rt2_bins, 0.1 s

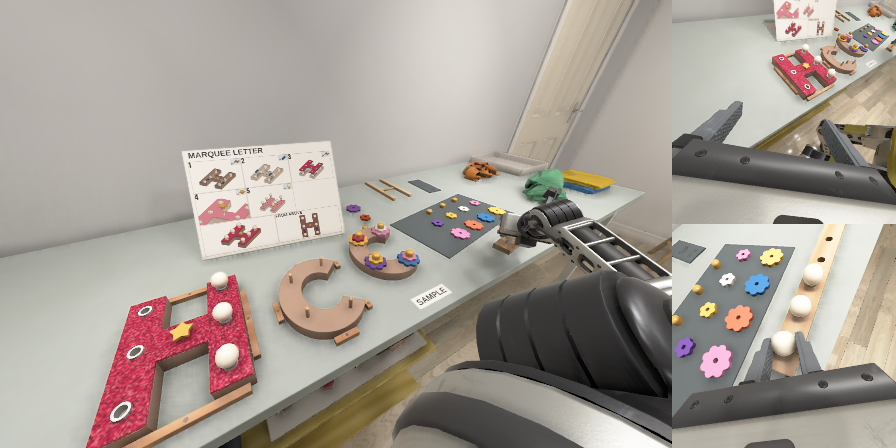R 134 -788 46, 26 -70 -66, -94 -35 0, 31. L 348 326 221, 41 -72 -56, -87 -50 0, 110. Base. Head -44 32. Camera 104 -63 405, 61 -59 -52, -70 -72 0

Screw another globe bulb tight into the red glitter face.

0 133 136 136 129 129 133 188 128 128 128 128 128 128 0 128 128 128 128 128
